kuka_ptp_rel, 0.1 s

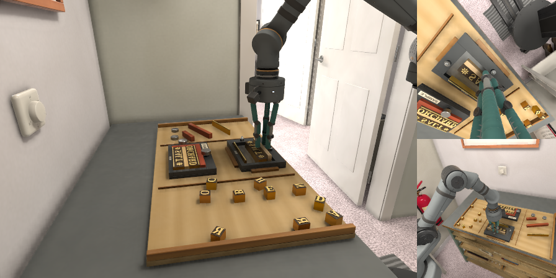R joints -17 37 41 104 -10 41 45, 565 -84 863, 1 1 -100, -97 -24 -1, 20. Torso joints 755. Base. Camera 653 690 1182, 10 -92 -37, -100 -9 -3

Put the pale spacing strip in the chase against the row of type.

PTP_REL {A1 0.12, A2 -0.49, A3 0.56, A4 -0.97, A5 -0.15, A6 0.49, A7 0.25}
GRIP(14.3)
